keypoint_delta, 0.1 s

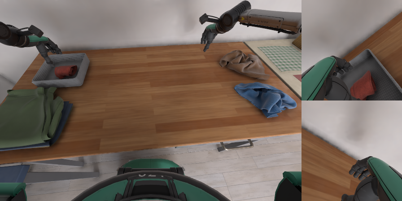R 298 346 592, 1 100 8, 7 -9 99, 50, tips 15 15 125, 21 79 125, 4 79 125, -13 80 122, -28 82 110. L -468 340 468, -2 100 6, 10 6 -99, 81, tips 15 -1 126, 21 -96 126, 4 -98 126, -12 -98 122, -27 -95 107. Base. Head 0 49. Camera 1265, 0 84 55, 100 0 0

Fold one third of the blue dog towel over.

R500500500500501496501500505t500500500i500500500m500500500r500500500l500500500 L503495496501500504502501495t500496500i500503500m500501500r500500500l499496498 B500500500 E499499
